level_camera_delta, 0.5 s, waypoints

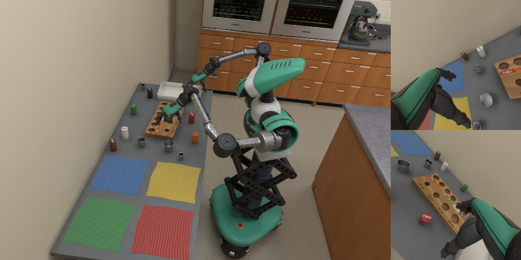R 73 980 1637, 0 100 0, -99 0 -17, 96, tips 15 -12 123, 21 106 124, 4 106 125, -13 107 122, -28 104 102. L -75 951 1258, 0 100 0, 99 0 17, 96, tips 15 12 123, 23 -105 124, 6 -106 125, -10 -40 69, -22 -38 62. Base. Camera 1190, 4 62 78, 100 -7 0

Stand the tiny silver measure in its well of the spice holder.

R500500500 L524550485500514500464t500478501i500525501m500523500r500499497l500499498
